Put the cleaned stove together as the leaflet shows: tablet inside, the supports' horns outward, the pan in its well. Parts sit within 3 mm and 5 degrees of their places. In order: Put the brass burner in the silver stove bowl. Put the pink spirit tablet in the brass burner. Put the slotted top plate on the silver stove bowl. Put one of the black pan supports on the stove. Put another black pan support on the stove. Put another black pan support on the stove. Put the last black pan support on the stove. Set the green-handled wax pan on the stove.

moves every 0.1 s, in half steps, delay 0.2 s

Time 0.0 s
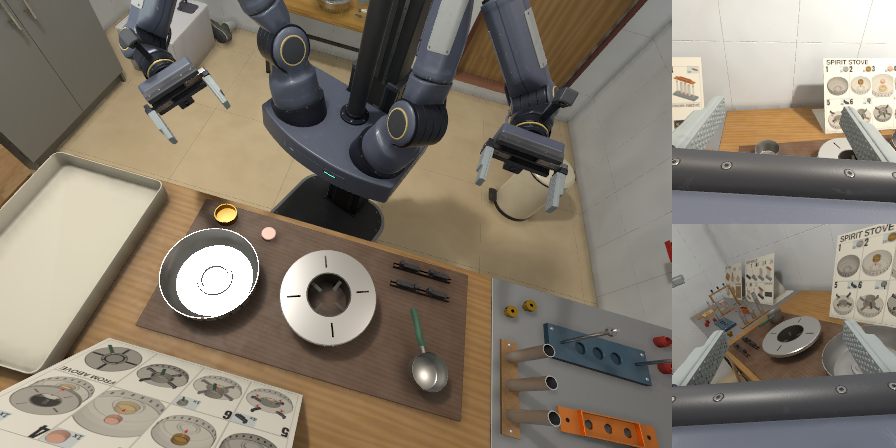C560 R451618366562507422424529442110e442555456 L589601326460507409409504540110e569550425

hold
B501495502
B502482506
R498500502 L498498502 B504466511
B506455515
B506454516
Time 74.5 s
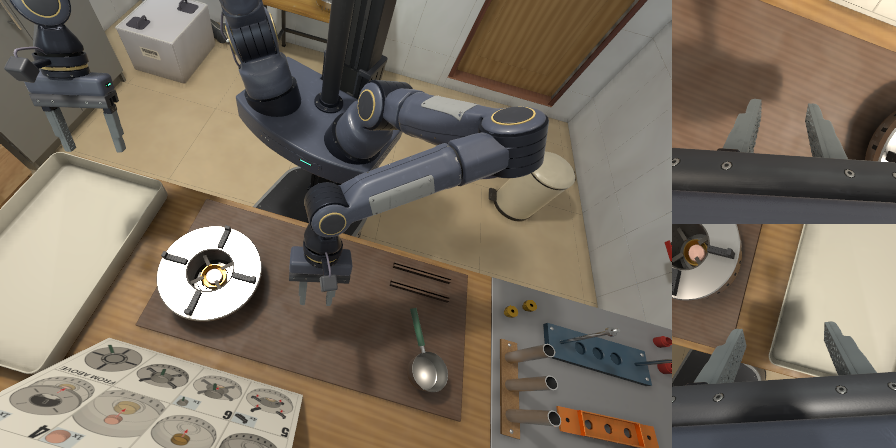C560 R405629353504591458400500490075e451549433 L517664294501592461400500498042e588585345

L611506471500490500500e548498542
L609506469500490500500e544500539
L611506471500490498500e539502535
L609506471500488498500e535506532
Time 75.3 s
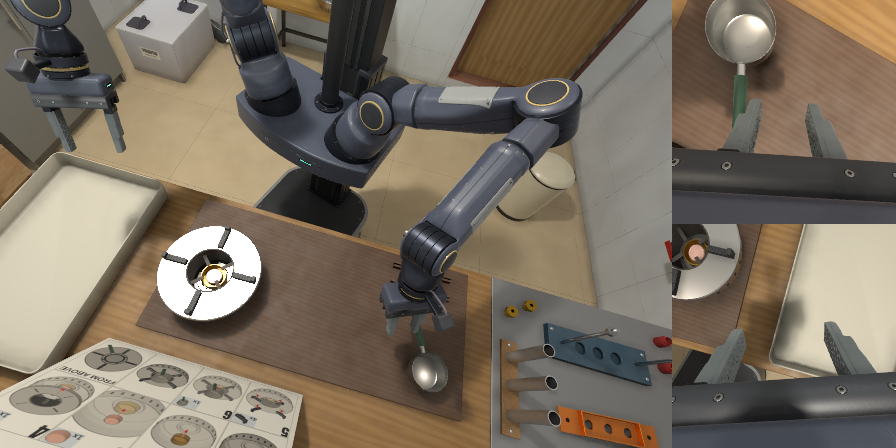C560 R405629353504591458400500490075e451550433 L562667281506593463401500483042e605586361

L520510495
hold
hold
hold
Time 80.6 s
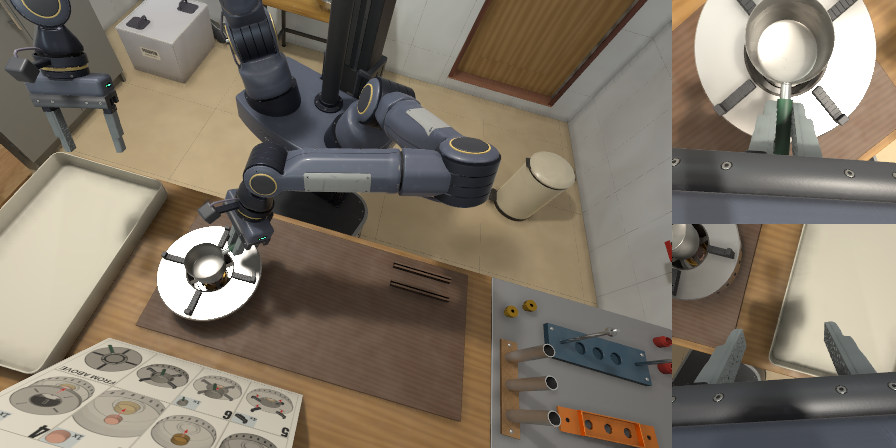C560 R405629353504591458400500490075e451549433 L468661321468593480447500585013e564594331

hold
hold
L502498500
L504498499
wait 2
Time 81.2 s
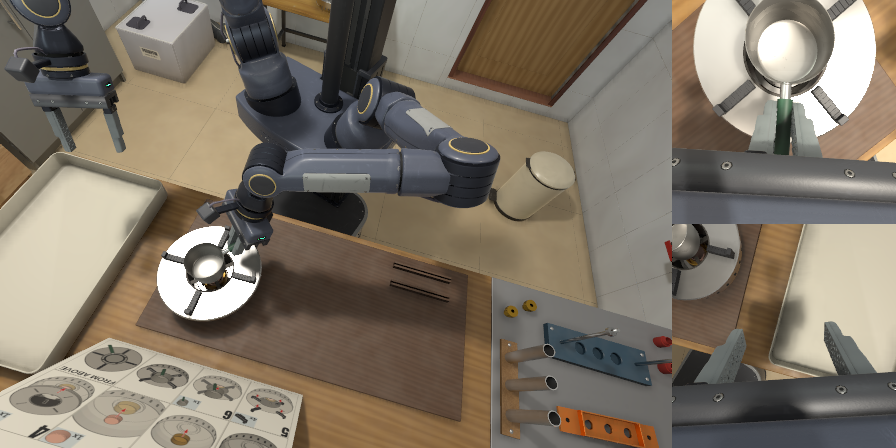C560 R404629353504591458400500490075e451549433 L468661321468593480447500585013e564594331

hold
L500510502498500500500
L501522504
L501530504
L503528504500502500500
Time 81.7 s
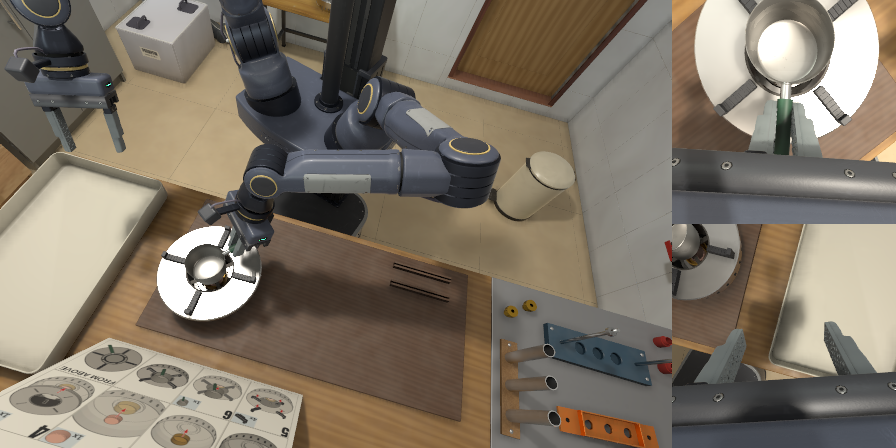C560 R404629353504591458400500490075e451549433 L468663321468593480447500585013e564594330

L501516504
hold
L500498502
hold
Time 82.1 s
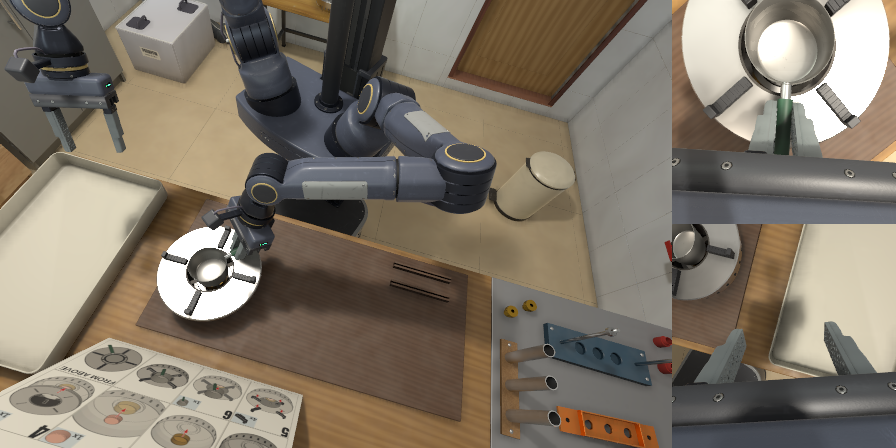C560 R404629353504591458400500490075e451549433 L468667321468593480448500586013e564596330

L502500500500500500517
hold
L500498502
hold
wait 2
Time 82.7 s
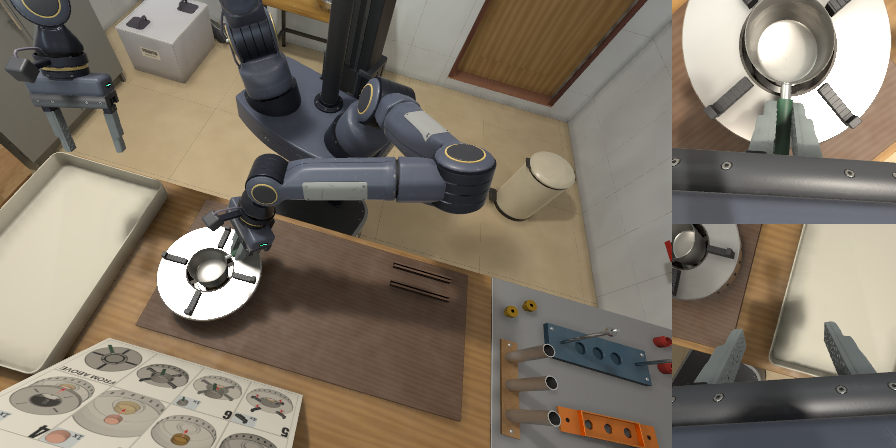C560 R404629353504591458400500490075e451549433 L468667321468593480448500586023e564596330

hold
hold
L502472502
L506446503e512480513
L530432510498500500500e535470523
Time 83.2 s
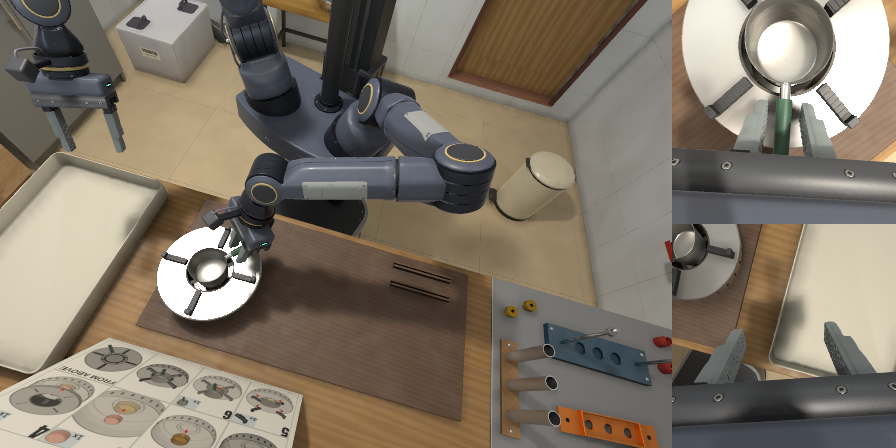C560 R404629353504591458400500490075e451549433 L468667321468593480448500586030e564595330

L557440519498500502540e563466534
L582442525499500504500e588458551
L595444528499500504500e600460565
L599444531499500504500e603466577
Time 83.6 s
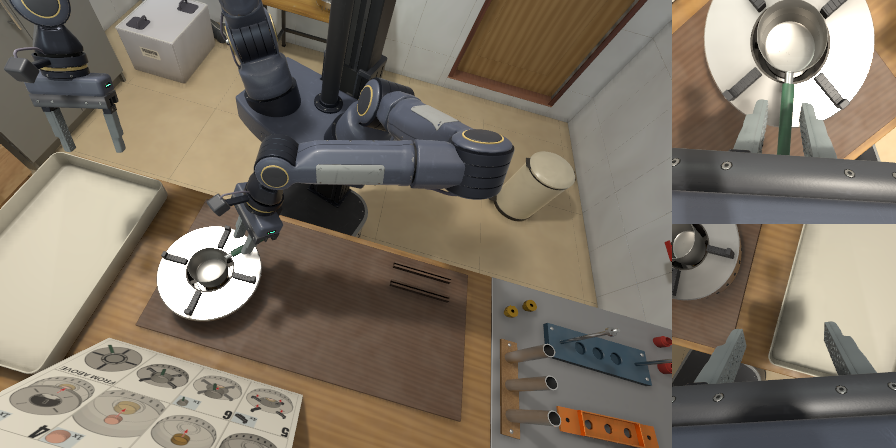C560 R404629353505591458400500490075e451549433 L476654323467592479448501585030e576588338

L597444529498500502500e599478579
L582452525498500502500e584492569
L561466520
L534480512
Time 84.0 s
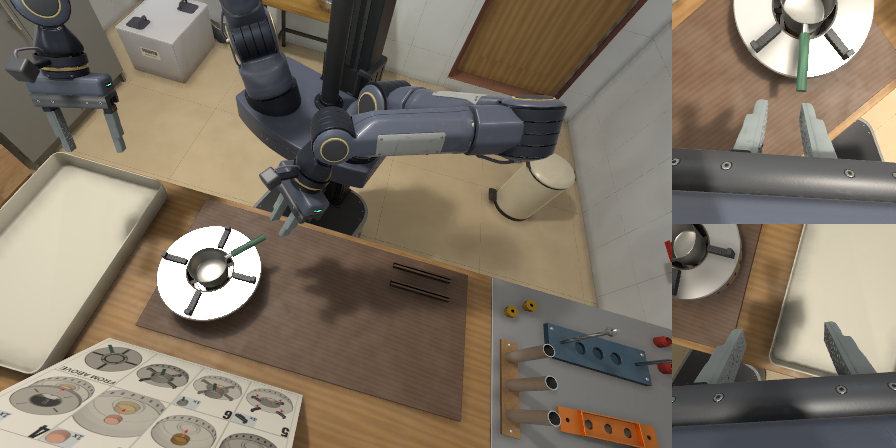C560 R405629353505591458400500490075e451549433 L497641330464591477448501585030e595583353

hold
hold
hold
hold
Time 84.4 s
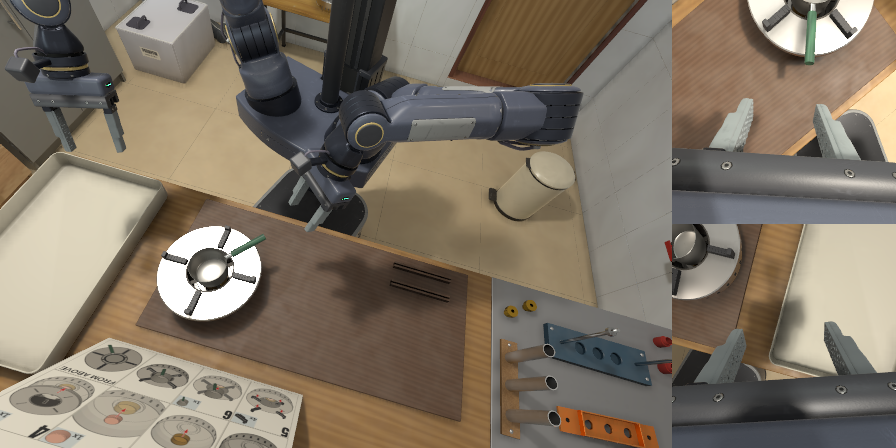C560 R405629353504591458400500490075e451549433 L501639331464591478448500585070e600583357

hold
hold
hold
hold
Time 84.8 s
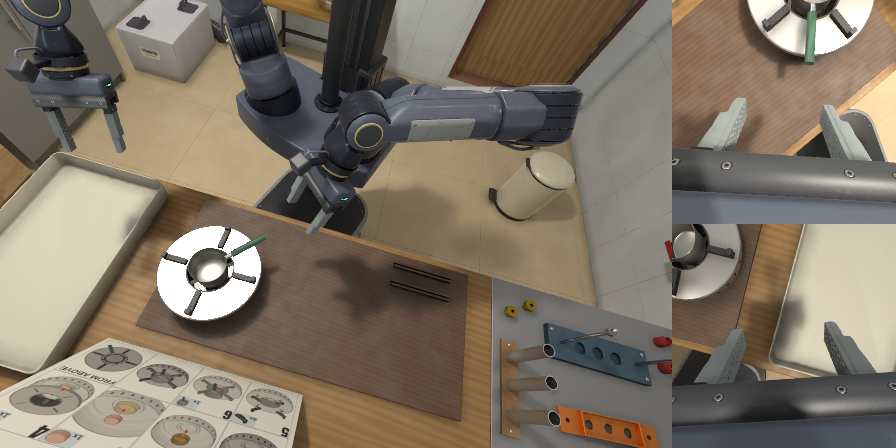C560 R405629353504591458400500490075e451549433 L501639331464591478448500585070e600583357

hold
hold
hold
hold
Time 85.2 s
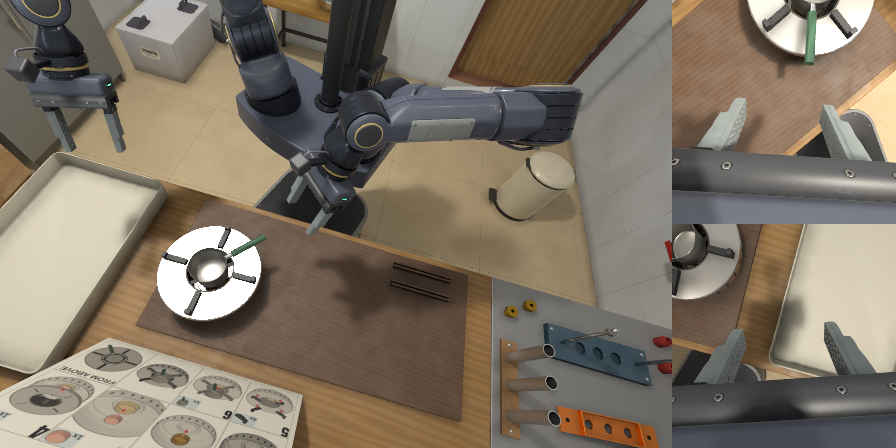C560 R405629353504591458400500490075e451549433 L501639331464591478448500585070e600583357

done
